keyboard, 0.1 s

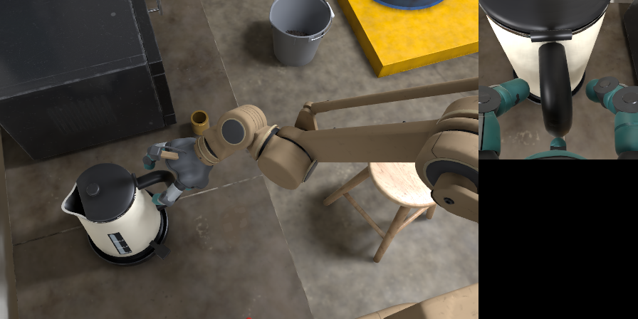R -150 868 365, -72 67 -19, 7 34 94, 86, tips 0 -44 120, 37 21 120, -63 36 121. Camera 1890, 0 90 43, 100 0 0

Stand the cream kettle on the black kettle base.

> d9 r8 w3 z12 thumb 0 -4 0 index 3 2 0 middle -2 2 -1
